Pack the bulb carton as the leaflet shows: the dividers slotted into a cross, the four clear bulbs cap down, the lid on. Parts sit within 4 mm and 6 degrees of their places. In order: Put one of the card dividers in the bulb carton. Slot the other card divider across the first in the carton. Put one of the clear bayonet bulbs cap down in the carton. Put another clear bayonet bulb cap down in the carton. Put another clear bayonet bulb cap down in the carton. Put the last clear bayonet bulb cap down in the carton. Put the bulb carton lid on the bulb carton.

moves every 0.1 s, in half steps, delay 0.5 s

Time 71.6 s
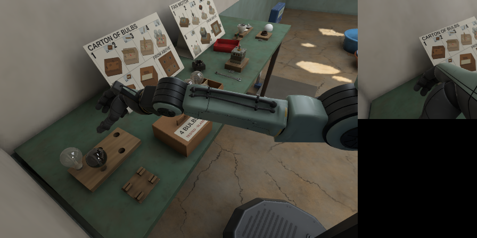C545 R431595349424562480474499596069t519512649i531600650m508600650r487548580e569565313

hold
hold
hold
hold
hold
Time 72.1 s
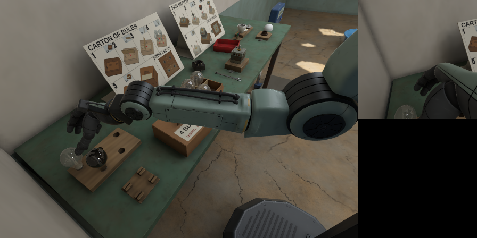C545 R416602337438570465450500587069t519512649i531600650m508600650r487548580e553559316

R500502500
hold
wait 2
R488516493500498500500
R479530487
R477534484
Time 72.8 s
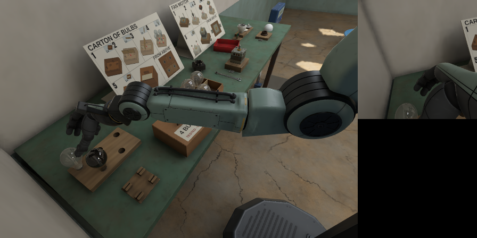C545 R415603337439571464450500586069t519512649i531600650m508600650r487548580e553559316

R479532487
R481528489
R485520491
R492512495
hold
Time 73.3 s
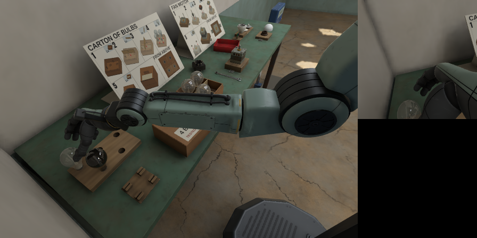C545 R412607335439571464449500586069t519512649i531600650m508600650r487548580e550558316

hold
Rt500501500i500498500m500498500
Rt500504500i500495500m500495500
Ri500495500
Rt500504500i500495500m500495500
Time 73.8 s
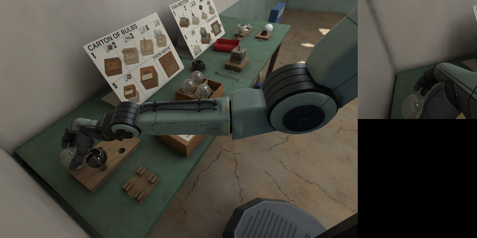C545 R408613333439571464449500586069t519512649i531600650m508600650r487548580e544555316

Rt500504500i500495500m500495500
Ri500495500m500495500
Rt500504500i500495500m500495500
Rt500504500i500495500m500495500
Rt500499500i500495500m500501500
Ri500495500
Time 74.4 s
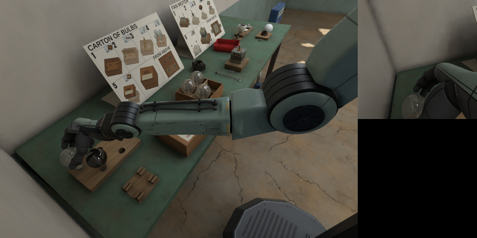C545 R408613333439571464449500586061t519516649i531595650m508596650r487548580e544555316

Rt500503500i499500500m500499500
Rt501509499i499499500m500496500r500500499
Rt501515498i499497499m500493499r500500496
Rt501515498i500494499m500493498
Rt501513498i500493499r500500496
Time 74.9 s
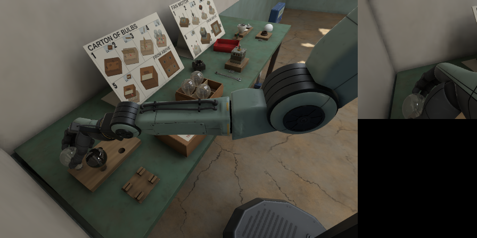C545 R408613333439571464449500586053t519518649i531588650m508591650r487548580e544555316

Rt501513498i499492499m500491498r500500497
R500498500r500500497
R500488500m500492498r500500497
R500478500t501514498r500501497
R500468500
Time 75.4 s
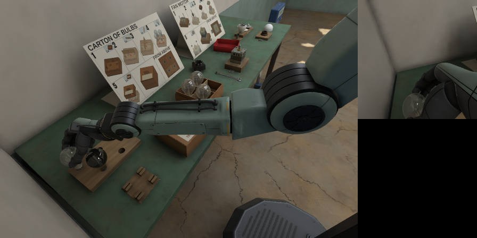C545 R408613333439571464449500586050t519520649i531588650m508591650r487548577e544555316

R500462500r500501497
R500462500
R502468500
R500480498t500514498r500501498
R500494500
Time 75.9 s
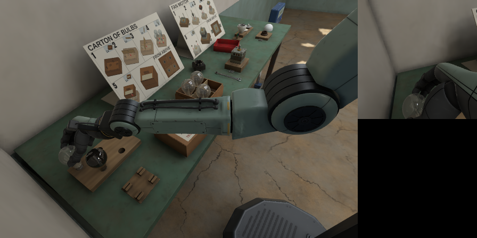C545 R408611333439571464449500586050t519519649i531587650m508590650r487549572e544555316

hold
hold
R506476506500502500500
R515448513
R534436528500504500500
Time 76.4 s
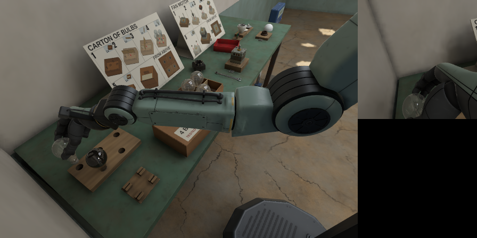C545 R408602332439571464449500586050t519520649i531587650m508590650r487550569e546556315

R553436544500506500500
R567446553500504500500
R572458559500504500500
R574468563500506500500
R576474563500506500500
